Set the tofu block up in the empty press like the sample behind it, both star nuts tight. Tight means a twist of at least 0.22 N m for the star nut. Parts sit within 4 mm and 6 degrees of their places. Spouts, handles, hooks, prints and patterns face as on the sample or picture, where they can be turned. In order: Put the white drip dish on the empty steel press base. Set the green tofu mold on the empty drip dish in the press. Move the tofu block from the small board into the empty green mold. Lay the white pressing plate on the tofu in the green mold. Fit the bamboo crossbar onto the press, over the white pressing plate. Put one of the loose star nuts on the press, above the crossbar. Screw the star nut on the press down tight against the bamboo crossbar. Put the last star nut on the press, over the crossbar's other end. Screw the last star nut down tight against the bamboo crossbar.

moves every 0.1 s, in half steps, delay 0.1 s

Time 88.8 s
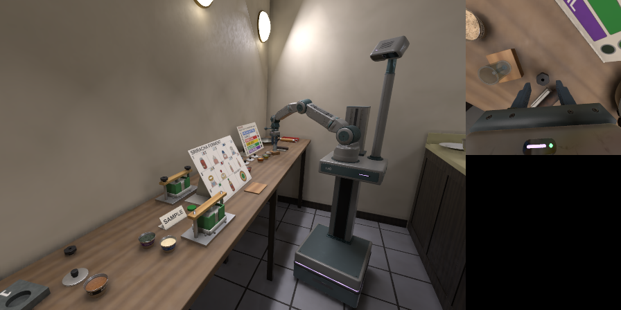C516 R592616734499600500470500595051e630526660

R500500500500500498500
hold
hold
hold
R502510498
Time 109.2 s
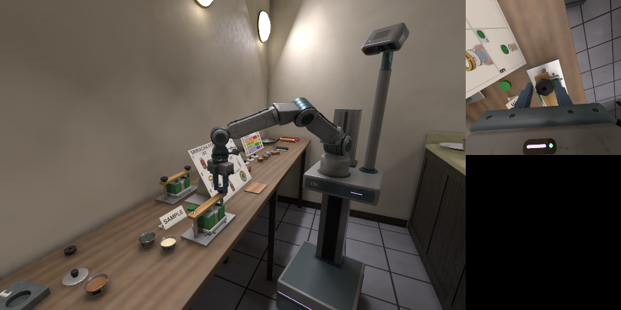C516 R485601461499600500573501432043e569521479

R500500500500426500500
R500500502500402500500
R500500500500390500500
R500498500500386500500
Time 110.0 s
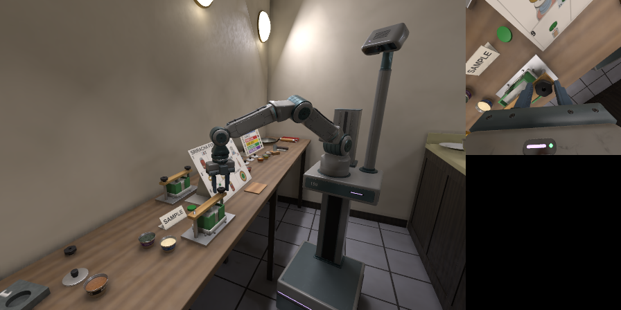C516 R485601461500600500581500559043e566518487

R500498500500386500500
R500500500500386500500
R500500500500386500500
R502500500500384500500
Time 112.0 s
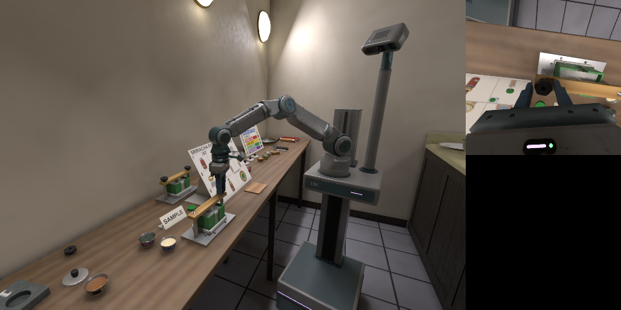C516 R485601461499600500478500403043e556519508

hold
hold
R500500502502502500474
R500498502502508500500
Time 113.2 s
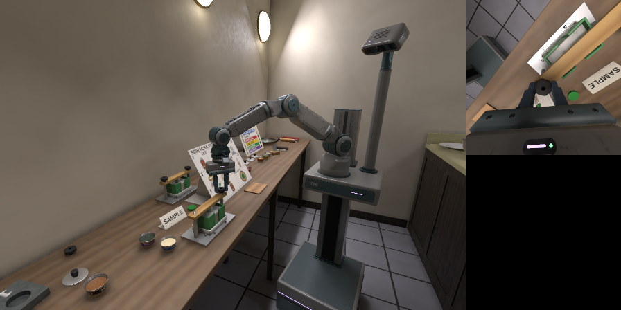C516 R485601461500600500402500482032e560517501

R500500500500616500500
R500500500500614500500
R500500500500614500500
R498500500500616498500
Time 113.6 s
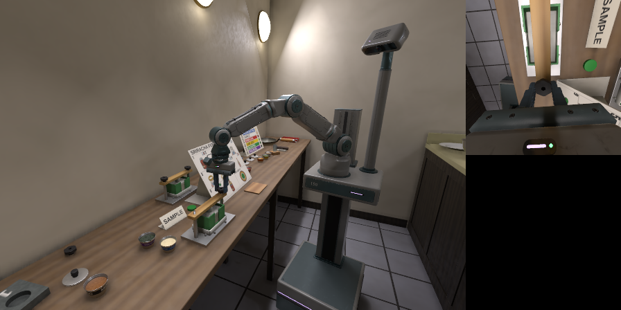C516 R485601461499600500420500561030e562516496

R498500500500616498500
R498500500500614500500
R498500500500614500500
R498500502500616500500
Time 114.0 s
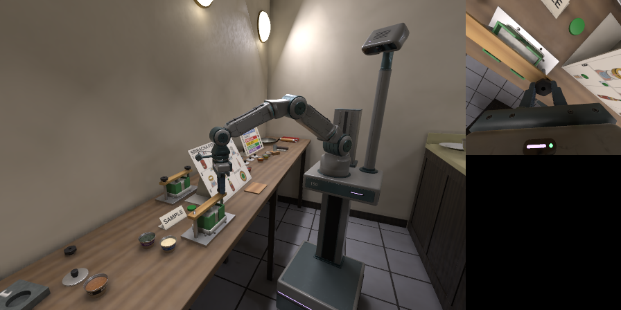C516 R485601461499600500491500600030e564517491

R498500502500616500500
R498500502500614500500
R498500502500614500500
R498500502500616500500
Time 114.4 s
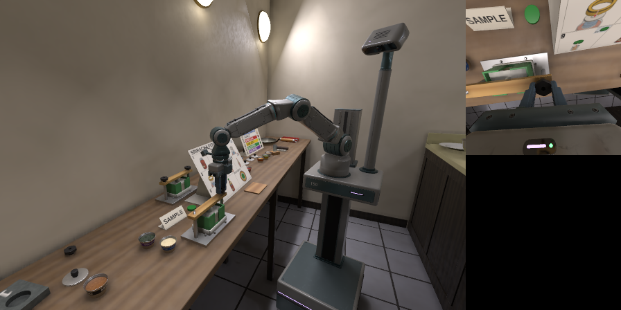C516 R485601461499600500567501574030e566518487

R498500502500616500500
R498500502500616500500
R498500502500614500500
R498500502500614500500
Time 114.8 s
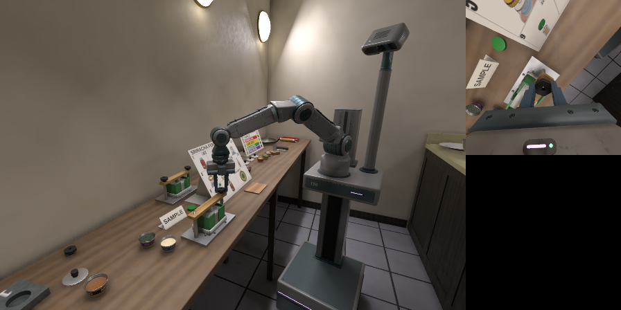C516 R485601461499600500600501500030e568520482

R498500502500606500500
R498500502500592500513
R498500502500556500500
R498500502500522500500
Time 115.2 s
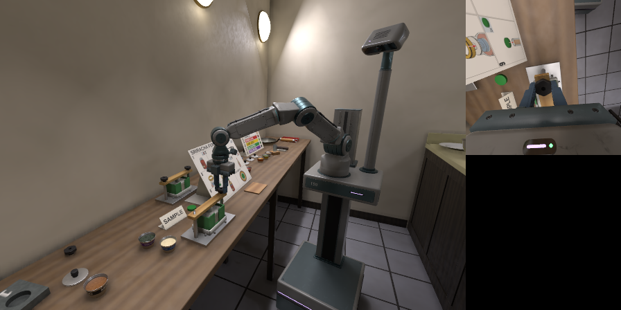C516 R485601461499600500576501435043e569521479

hold
R502500500500494500500
R502500500500462500500
R500500500500426500500
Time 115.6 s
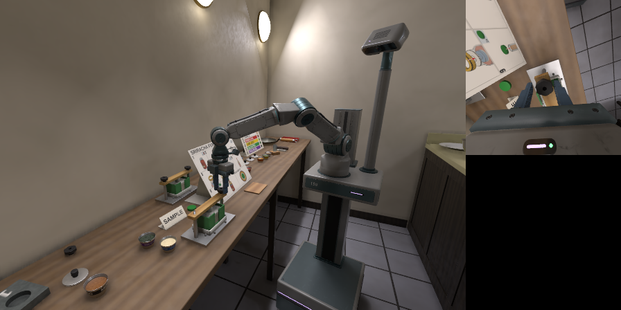C516 R485601461499600500576500435043e569521479

R500500502500402500500
R500500500500390500500
R500500500500386500500
R500500500500386500500
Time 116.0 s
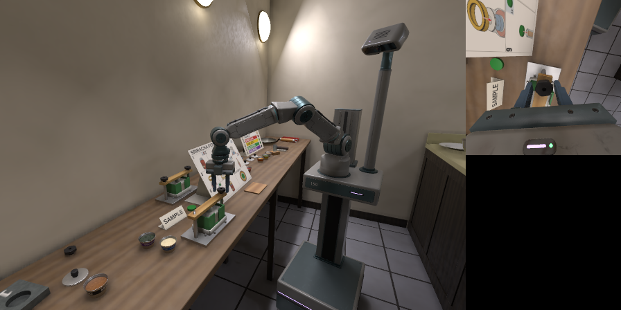C516 R485601461499600500600501501043e567519484

R500500500500386500500
R502498500500384500500
R500498500500384500500
R500500500500386500500
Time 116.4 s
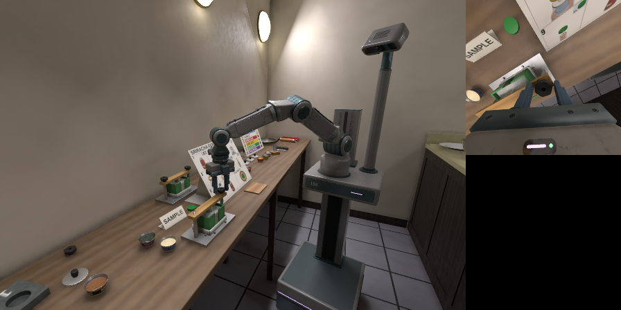C516 R485601461500600500567500574043e565517488

R500500500500386500500
R500500500500386500500
R500500500500384500500
R500500500498384500500
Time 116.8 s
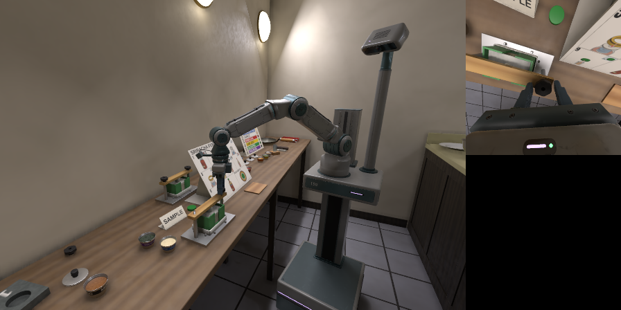C516 R485601461500600500491500600043e563517493

R500498500498386500500
R500498500500386500500
R502500500500386500500
R500502500500384500500
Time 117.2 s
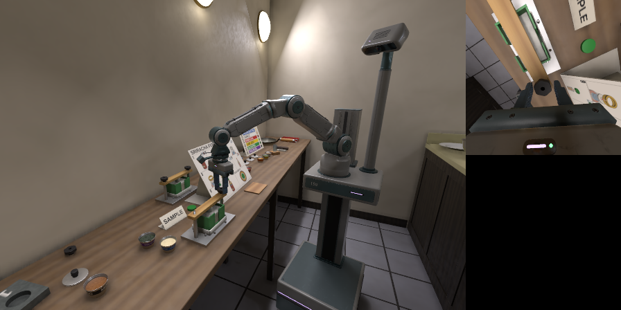C516 R485601461500600500420500560043e561517498

R500500500500384500500
R500500500500386500500
R500500500500386500500
R500500500500386500500
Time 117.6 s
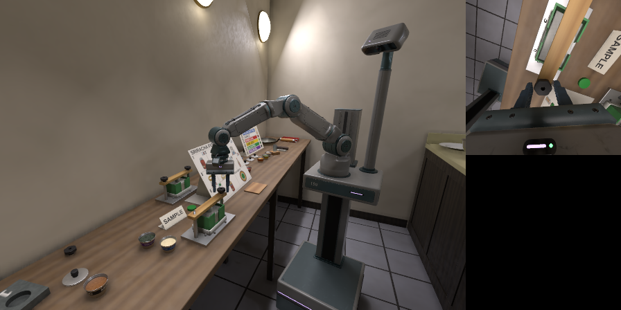C516 R485601461500600500402500482043e559517502

R500500500498386500500
R500500500498386500500
R502498500500394500500
R502498500500408502500
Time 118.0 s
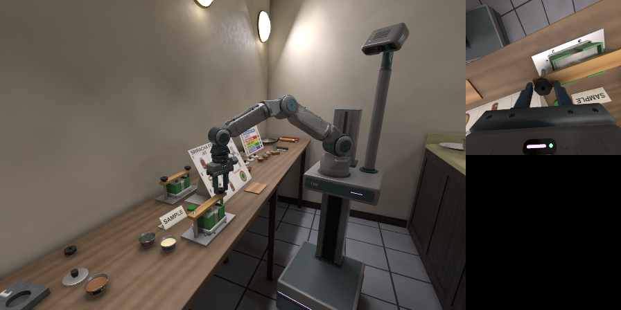C516 R485601461500600500446500416043e557518507

R500500500500444502500
R500500500500478500500
hold
hold
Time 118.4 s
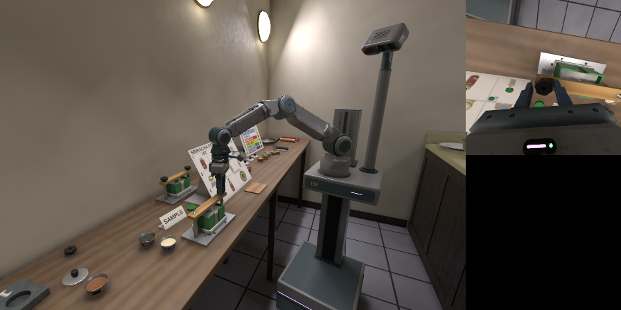C516 R485601461500600500478500402043e556519508

R500500500498502500474
R500500500498508500500
R500500500500538500500
R500500500500572500500
